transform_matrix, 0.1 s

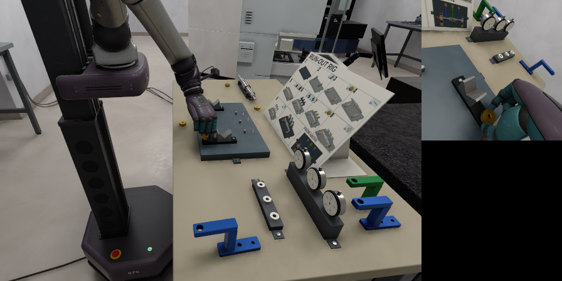R 321 -248 915, 2 1 -100, 38 -92 0, 11, tips 15 28 124, 16 64 125, 7 44 63, -10 41 57, -22 41 52. Base. Camera 197 -904 1331, 17 82 -55, 98 -18 4
matrix: 0.924 0.382 0.018 0.321 0.381 -0.924 0.010 -0.248 0.020 -0.003 -1.000 0.915; gripper: 0.011; thumb: 0.015 0.028 0.124; index: 0.016 0.064 0.125; middle: 0.007 0.044 0.063; ring: -0.010 0.041 0.057; little: -0.022 0.041 0.052
base: 0.000 0.000 0.000

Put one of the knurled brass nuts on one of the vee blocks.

matrix: 0.924 0.381 0.017 0.320 0.381 -0.925 0.012 -0.247 0.020 -0.004 -1.000 0.914; gripper: 0.000; thumb: 0.015 0.033 0.123; index: 0.017 0.059 0.124; middle: 0.007 0.043 0.065; ring: -0.010 0.041 0.058; little: -0.022 0.041 0.053
